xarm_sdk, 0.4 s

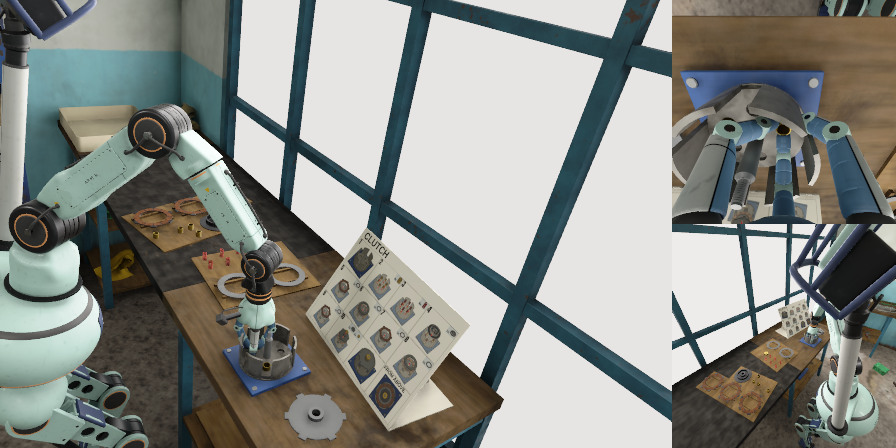R 328 -359 36, -1 1 -100, 50 87 0, 13, tips 0 -15 146, 12 7 146, -13 7 145. Base. Camera -160 -1184 922, 56 68 -48, 81 -57 15
arm.set_servo_cartesian([328.0, -359.2, 36.4, 179.8, -0.5, 150.3])
arm.set_gripper_position(77)
arm.move_thumb(0.0, -14.6, 145.7)
arm.move_index(11.9, 7.0, 145.9)
arm.move_middle(-13.3, 7.0, 145.5)
base.move(0.0, 0.0, 0.0)

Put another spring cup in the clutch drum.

arm.set_servo_cartesian([328.1, -359.2, 36.6, 179.8, -0.4, 150.3])
arm.set_gripper_position(94)
arm.move_thumb(0.0, -16.8, 145.8)
arm.move_index(13.8, 8.1, 145.9)
arm.move_middle(-15.6, 8.1, 145.5)
base.move(-0.1, -0.2, 0.0)
